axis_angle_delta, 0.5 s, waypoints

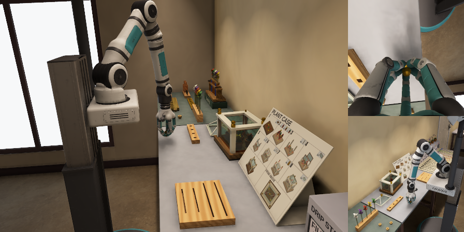R 312 258 872, -1 0 -100, -34 94 1, 14, tips 0 -14 146, 15 -4 146, 9 13 146, -9 13 147, -13 -5 146. Base. Camera 159 -1136 1430, 14 94 -31, 99 -16 -5

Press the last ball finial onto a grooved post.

position: 9.7 -1.7 7.8; rotation: -0.78 0.54 -0.32 0.1; gripper: 1.6; thumb: 0.0 2.4 -1.7; index: -3.3 1.0 -2.8; middle: -2.1 -2.8 -2.7; ring: 2.2 -2.9 -2.8; little: 3.1 1.0 -2.6
base: 0.0 0.0 0.0
